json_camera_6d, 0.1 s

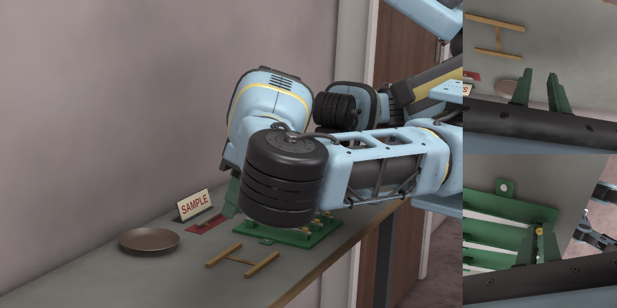R 198 113 1582, -2 96 27, 100 4 -5, 10. L 5 88 1269, -29 88 36, -50 18 -85, 24. Base. Camera 570, 3 -96 -27
{"right": {"position": [0.198, 0.113, 1.582], "rotation": [0.059, -0.273, 0.960, 0.998, 0.040, -0.050], "gripper": 0.010}, "left": {"position": [0.005, 0.088, 1.269], "rotation": [0.815, 0.430, -0.388, -0.499, 0.183, -0.847], "gripper": 0.024}, "base": [0.000, 0.000, 0.000]}

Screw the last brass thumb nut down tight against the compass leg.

{"right": {"position": [0.199, 0.116, 1.583], "rotation": [0.067, -0.273, 0.960, 0.997, 0.039, -0.059], "gripper": 0.000}, "left": {"position": [0.004, 0.088, 1.270], "rotation": [0.815, 0.429, -0.388, -0.499, 0.182, -0.847], "gripper": 0.024}, "base": [0.000, 0.000, 0.000]}
